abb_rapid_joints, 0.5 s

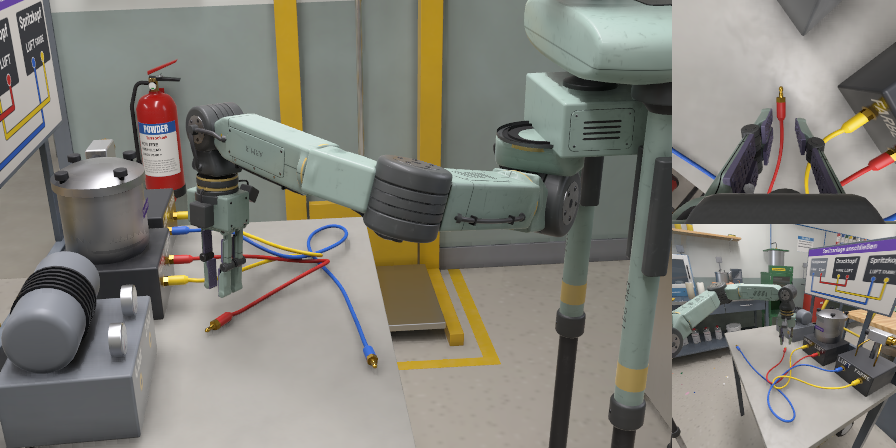R joints -53 106 83 102 77 94 77, 728 11 927, 5 7 -100, 79 -62 0, 29. Torso joints 617. Base. Camera 589 1200 1503, -4 -92 -38, -100 5 -3
MoveAbsJ [-52.6,106.4,83.0,102.1,77.4,94.2,77.4], vmax, fine, tool0;
g_MoveTo 28.8;
Set_torso [616.9];
Set_base [0.0,0.0,0.0];

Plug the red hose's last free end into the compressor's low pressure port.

MoveAbsJ [-53.4,105.3,84.4,103.1,78.7,93.0,76.3], vmax, fine, tool0;
Set_base [0.2,-0.1,0.0];
